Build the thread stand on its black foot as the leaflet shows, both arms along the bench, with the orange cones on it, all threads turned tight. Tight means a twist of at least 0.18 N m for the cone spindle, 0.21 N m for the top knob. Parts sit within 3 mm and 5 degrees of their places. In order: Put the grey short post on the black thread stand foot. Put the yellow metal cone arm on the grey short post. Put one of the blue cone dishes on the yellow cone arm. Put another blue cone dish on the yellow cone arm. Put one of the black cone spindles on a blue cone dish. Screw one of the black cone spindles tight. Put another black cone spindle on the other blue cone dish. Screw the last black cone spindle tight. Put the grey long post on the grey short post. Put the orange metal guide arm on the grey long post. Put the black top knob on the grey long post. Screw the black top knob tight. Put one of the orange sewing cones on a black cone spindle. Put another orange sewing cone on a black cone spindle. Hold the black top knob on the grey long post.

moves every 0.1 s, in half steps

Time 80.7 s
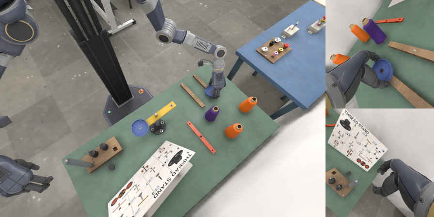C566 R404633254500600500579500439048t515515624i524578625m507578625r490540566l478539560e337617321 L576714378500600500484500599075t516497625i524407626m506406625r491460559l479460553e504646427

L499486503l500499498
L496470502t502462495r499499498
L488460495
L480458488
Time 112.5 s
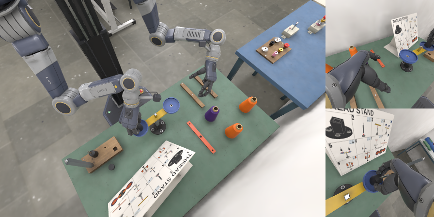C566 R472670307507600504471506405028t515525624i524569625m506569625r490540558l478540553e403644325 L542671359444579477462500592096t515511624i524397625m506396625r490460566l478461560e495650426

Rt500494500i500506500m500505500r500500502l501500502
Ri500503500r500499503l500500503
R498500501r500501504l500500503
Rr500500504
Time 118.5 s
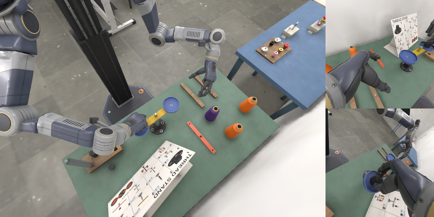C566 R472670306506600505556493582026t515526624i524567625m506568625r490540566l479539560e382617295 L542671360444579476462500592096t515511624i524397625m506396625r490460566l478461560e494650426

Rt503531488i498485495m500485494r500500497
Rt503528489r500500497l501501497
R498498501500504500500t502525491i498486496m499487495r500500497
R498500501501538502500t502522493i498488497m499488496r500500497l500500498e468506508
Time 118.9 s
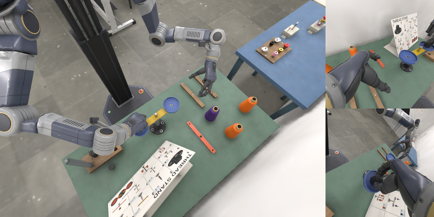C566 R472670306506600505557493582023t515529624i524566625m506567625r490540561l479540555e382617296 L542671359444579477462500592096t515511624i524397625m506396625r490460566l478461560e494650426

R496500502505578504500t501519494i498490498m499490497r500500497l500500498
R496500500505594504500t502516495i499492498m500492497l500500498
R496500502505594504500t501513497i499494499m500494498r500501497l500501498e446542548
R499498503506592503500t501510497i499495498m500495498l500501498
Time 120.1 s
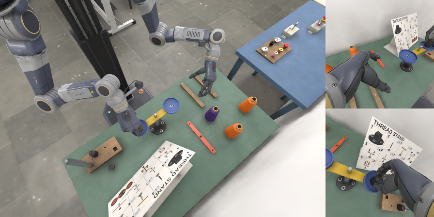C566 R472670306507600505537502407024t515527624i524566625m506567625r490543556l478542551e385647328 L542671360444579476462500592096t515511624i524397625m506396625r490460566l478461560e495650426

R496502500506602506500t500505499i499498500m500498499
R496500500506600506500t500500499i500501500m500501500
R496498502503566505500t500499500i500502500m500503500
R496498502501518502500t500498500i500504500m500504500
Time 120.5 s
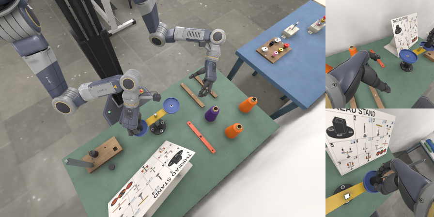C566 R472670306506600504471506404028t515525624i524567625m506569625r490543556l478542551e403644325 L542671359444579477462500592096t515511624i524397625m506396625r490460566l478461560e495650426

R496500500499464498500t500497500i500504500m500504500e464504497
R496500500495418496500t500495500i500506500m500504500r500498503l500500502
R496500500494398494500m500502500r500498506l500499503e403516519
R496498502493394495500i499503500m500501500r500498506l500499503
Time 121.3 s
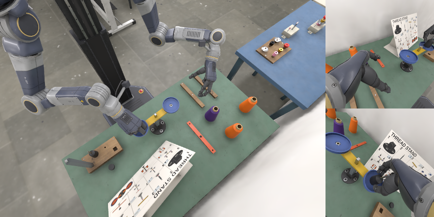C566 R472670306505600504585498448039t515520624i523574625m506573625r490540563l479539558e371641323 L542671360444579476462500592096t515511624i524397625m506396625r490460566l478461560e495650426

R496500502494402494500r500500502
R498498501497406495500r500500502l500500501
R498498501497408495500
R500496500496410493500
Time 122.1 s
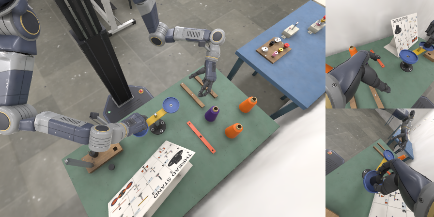C566 R471670306505600504568493573030t515524624i523570626m506569625r490540566l479539560e380619297 L542671359444579477462500592096t515511624i524397625m506396625r490460566l478461560e494650426

R501498502499498498500t500504500
R496500502503554501500t501509498i500496499m500495498l500500499e457514517
R494502501505588504500t502523493i499490497m500489496r500500497l500500497
R496500500505594504500t504530488i498487495m499485493l501500497
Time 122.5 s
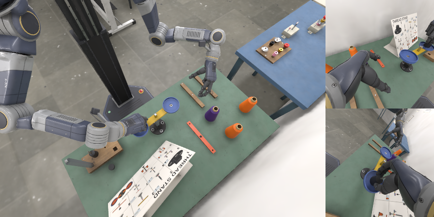C566 R472670306506600504578493563025t514526624i524566625m506567625r490540565l479539559e373621300 L542671359444579477462500592096t515511624i524397625m506396625r490460566l478461560e494650426

R498498501505590504500t503525491i498489496m499487494r500500497
R501498502506588503500t503524492i498488496m499485494r500500497l501501498
R501498502506588503500t503522493m500485495l500500498
R498498501505590504500t503521493i499489497m500486495r500500497l500500498
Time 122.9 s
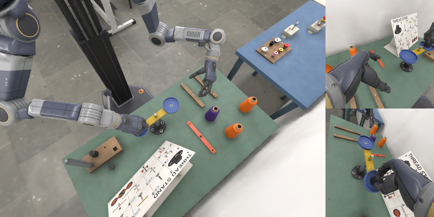C566 R472670307506600505600494499023t514528624i523565625m506567625r491540561l479540556e365629309 L542671360444579476462500592096t515511624i524397625m506396625r490460566l478461560e494650426

R498498501505596504500t503519494i499490497m500489496r499500497l500500498
R499498498505600504500t502515496i499492498m500490497l500501498
R497498499506604506500t502513496i499493498m500491497r500501498l500501498
R496500500506606506500t502512497i499494499r500501498l500501498e588536536
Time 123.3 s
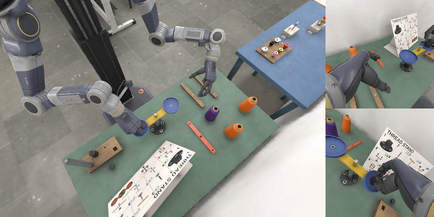C566 R472670307507600505566499425024t515527624i524565625m507567625r490540558l478541553e376644325 L542671360444579476462500592096t515511624i524397625m506396625r490460566l478461560e494650426

R496502500506606506500t501512497
R497502499506606506500t500507498i499496499m499495498e601496485
R496500500506606506500t500502500i500500499m500499500r500500501l500500501
R496498502505588504500t500499500i500502500m500502500
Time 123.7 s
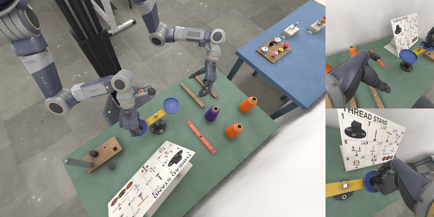C566 R472670306506600504490505401026t515525624i524565625m506567625r490541557l478541552e398645325 L542671359444579477462500592096t515511624i524397625m506396625r490460566l478461560e495650426

R497498504504546503500t500499500i500503500m500504500
Rt500498500i500504500m500504500
Rt500495500i500506500m500505500r500499501l500499501
Rr500500502l500500502
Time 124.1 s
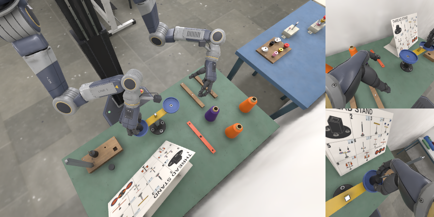C566 R472670307506600505470506405031t515524624i524569625m507571625r490541558l478541553e403643325 L542671360444579477462500592096t515511624i524397625m506396625r490460566l478461560e494650426

Rr500501505l501499505
Rr500501504l501499504
R497500499497500499500r500500504l500500503
R497502499497498499500l500500502
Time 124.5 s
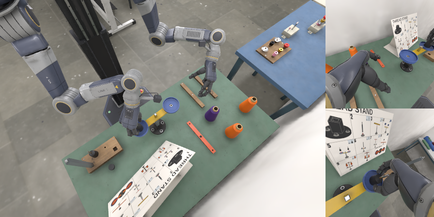C566 R472670306506600504470506405038t515520624i524573625m507574625r490541563l479540557e403644325 L542671360444579476462500592096t515511624i524397625m506396625r490460566l478461560e494650426

R497502499496464497500r500500502e465506499
R497500499495422496500r500500502
R496498502495402496500e407516517
R496498502493398495500r500499501l500499501e405508518 L496498502500500500500
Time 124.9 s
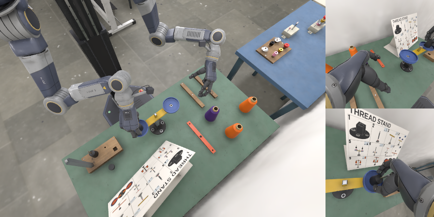C566 R472671306506600504509504400039t515520624i524573625m507574625r490541565l478540559e390646326 L542671360444579476462500592096t515511624i524397625m506396625r490460566l478461560e494650426

R498498501493398495500
R499498503493396495500e415476478
R498498501493398495500
R497500499495402496500
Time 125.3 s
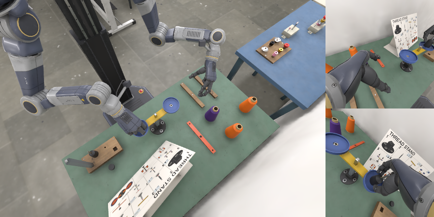C566 R472670306506600503583497444039t515520624i524573625m507574625r490540566l478539560e371641322 L542671360444579476462500592096t515511624i524397625m506396625r490460566l478461560e495650426

R498500501495406496500 L497498499
R498498501495410496500
R497498499495412496500
R499498498495412496500
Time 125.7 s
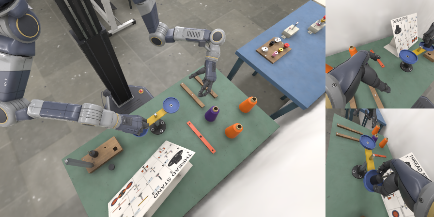C566 R471671306505600503599494511039t515520624i524573625m507574625r490540566l478539560e366625305 L542671359444579477462500592096t515511624i524397625m506396625r490460566l478461560e495650426

R502496499495412496500t500501500i499499500m500498500
R501496502495408496500t500505500i499496500m500495500
R501496502495402496500i500496500m500495500
R501496502497428495500t500504500i500496500m500495500
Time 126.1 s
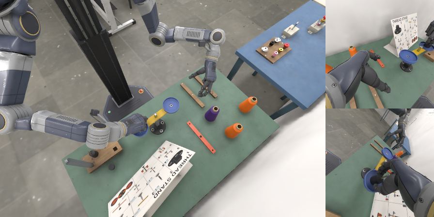C566 R471671306506600503568494573031t515524624i523570625m507570625r490540566l478539560e378618296 L542671359444579477462500592096t515511624i524397625m506396625r490460566l478461560e495650426

Rt500504500i500496500m500495500
R498498501501526502500i500496500e480502504
R496500502505574504500t501508498i500497499m499496498l501500499
R496500502505594504500t503523493i499492497m499490495r500500497l501501498
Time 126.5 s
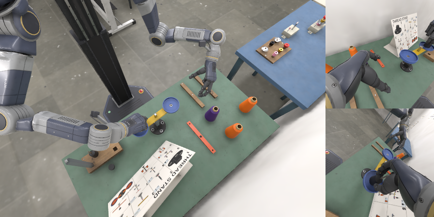C566 R472671306506600503571493570027t514525624i524567625m507567626r490540566l478539560e374619298 L542671359443579477462500592096t515511624i524397625m506396625r490460566l478461560e494650426

R496498502505590502500t505532488i498487496m499485493l501500497e444514526
R498498501505586502500t504528489m500486494r500500497l501500497
R501498502506584503500t504528490i498485496m500485494r500500497l501500497e477536538
R501498502506584503500t503526491i498486496r500500497
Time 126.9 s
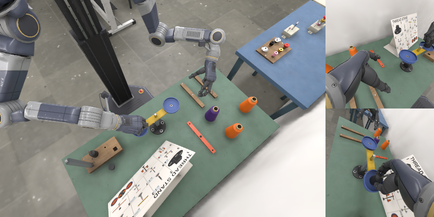C566 R472671306506600504600494501023t515528624i524567625m506567625r490540562l479539556e365624305 L542671360444579476462500592096t515511624i524397625m506396625r490460566l478461560e495650426

R499500503505590504500t503524492i498487496m499486495r500500497l500500498
R498498501505596504500t503520493i498490497m499489496r500500497l500500498
R500498500506602503500t503516496i498492498m499491497l500500498
R500500500506604503500t503513496i498494498m500492497r499501498l500501498
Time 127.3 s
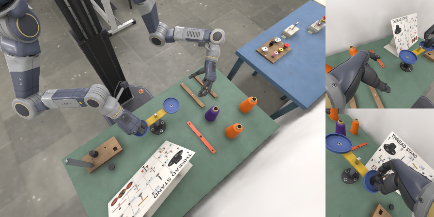C566 R472670306507600504581497442024t514528624i524566625m506566625r491540559l479539554e372641321 L542671360444579477462500592096t515511624i524397625m506396625r490460566l478461560e495650426

R496502502506604506500t503512497e592536539
R495502503506604506500t502511498m500493498r500501499l500501499
R496502502506602506500t501506499i500497499m500497499e602496490
R496502502507604505500t499501500i500500501m500501500r500499501l500499501
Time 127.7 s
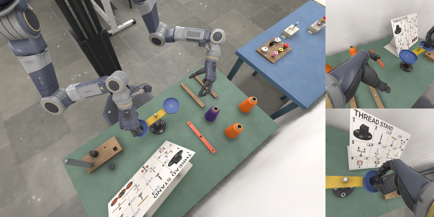C566 R472670306507600504506503400025t515526624i523567625m506566625r490541557l479541552e392645325 L542671360444579477462500592096t515511624i524397625m506396625r490460566l478461560e495650426

R496500502505582504500t500499499i500502500m500502500r500499501l500499501
R497500504502538504500t500498500i500503500m500503500
R496500502500486500500t501497500i500504500m500504500e490498494
R496500500497434499500t500495500i500505500m500505500r500500502l501500502
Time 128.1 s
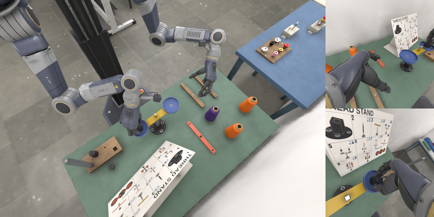C566 R472670306507600503476505403031t515524624i524570625m506570625r490540558l478540553e401644324 L542671360443579477462500592096t515511624i524397625m506396625r490460566l478461560e494650426

R496498500495404498500t500496500i500503500m500504500r500500503l500500503e408514512
R496498502493394495500r500500503e399510516
R499498503493394495500
R499498503493394495500i500501500r500500502l500500502e411480483
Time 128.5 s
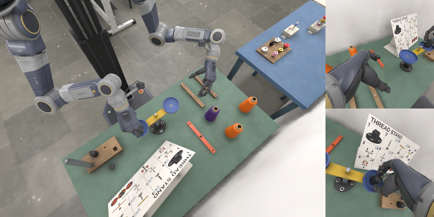C566 R472670306506600504550500414038t515520624i524573625m506573625r490540562l478540556e381646327 L542671360444579476462500592096t515511624i524397625m506396625r490460566l478461560e494650426

R498498501493396495500r500500502
R498500501495398496500r500500502
R498500501495402496500r500500502l501500502
R497498499495408496500
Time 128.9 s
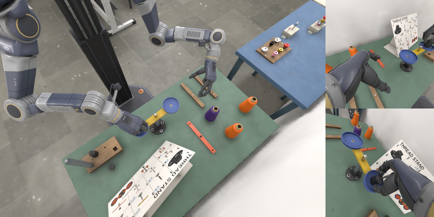C566 R472671307506600503597495475039t515520624i524574625m506574625r490540564l478539558e366633313 L542671359444579476462500592096t515511624i524397625m506396625r490460566l478461560e495650426

R497498499495412496500r500500502
R500498500495412496500r500501501l500500501
R500498500495412496500m500499500
R500496500495408496500t500504500i500496500m500495500
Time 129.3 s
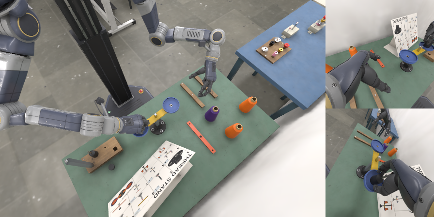C566 R471671306506600503591494541039t515520624i524574625m506573625r491540566l479539559e369619300 L542671359444579477462500592096t515511624i524397625m506396625r490460566l478461560e495650426

R501496502495400496500
R502496504497424495500t500504500i500496500m500495500
R501496502499466498500t500504500i500496500m500496500
R498498501500492500500i500496500
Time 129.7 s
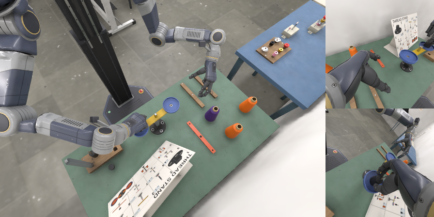C566 R472670306507600504558493581029t515524624i524569625m506568625r491540566l479539559e381616295 L542671359444579477462500592096t515511624i524397625m506396625r490460566l478461560e494650426

Rt501500500i500501500m500499500
Rt501513497i499495499m500493497r500500499l500500499
R498500501501528502500t501516496i499494499m500492497r500500497l501500497e476502506
R498500501504572503500t501514497
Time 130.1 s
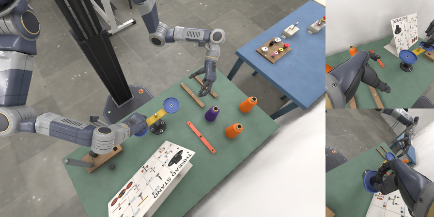C566 R472670306507600504560493580025t515526624i523567625m506567625r491540565l479539559e379617296 L542671360444579476462500592096t515511624i524397625m506396625r490460566l478461560e494650426

R496500502505594504500t501516495i499494498m500491496r500500497l501500497
R496500502506592503500t502518495i499494498m500490496r499500497l500500498e444536540
R498500501506588503500t502520494i499493498m500489496l500500498e461544546
R499498503506588503500t502523493i499489497m499485495r500500497l500500498
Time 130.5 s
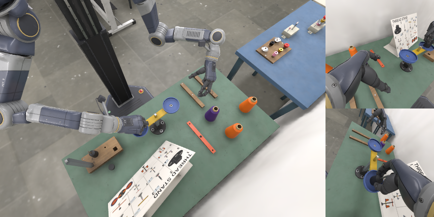C566 R471671306506600504598493516024t515527624i523566625m506567625r490540561l479540555e366624304 L542671360444579476462500592096t515511624i524397625m506396625r490460566l478461560e494650426

R499498503504588503500t503525491i499488496m499484494l500501498
R498498501505592504500t502524492i499488497m499485494r500501497l500501498
R499498498506598503500t502522493i499491497m500487495l500501498
R499500498505602504500t502520494i499492498l500501498
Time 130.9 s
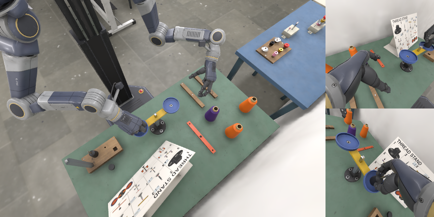C566 R472670307507600504590496457023t515528624i524565625m506566625r490541558l479541553e369639320 L542671359444579477462500592096t515511624i524397625m506396625r490460566l478461560e495650426

R497500499506604506500t502518495i499493498m500489496r500501499
R496500500507604505500t501515496i499494499m500490497l500501499e591528528
R494502501506604506500t501514496m499491497
R496502500506604506500t500507498i499497499m500496498e600490479
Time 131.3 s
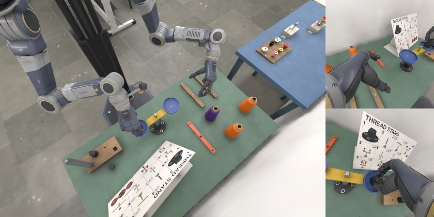C566 R472670306507600504533502405024t515527624i524566625m507566626r490542557l478542551e388646328 L542671360444579476462500592096t515511624i524397625m506396625r490460566l478461560e495650426

R497500499507604505500t500501500i500500499m500500499r500499500l500499500
R496498502505576504500t500499500i500502500m500502500
R497498504501532502500t501498500i500503500m500503500
Rt501497500i500504500m500504500
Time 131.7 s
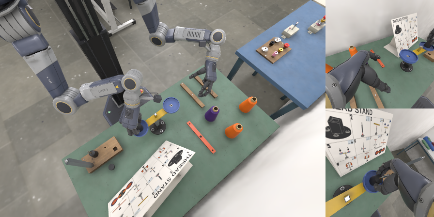C566 R472670306507600503469505405029t515525624i524568625m506569625r490541557l478541551e403644325 L542671359443579477462500593096t515511624i524397625m506396625r490460566l478461560e494650426

R496498500500500500500t501495500i500506500m500506500r500499502l501500501
Rt500496500m500504500r500501505l501499505
R498500501r500500505
R498504501502500499500l500499503
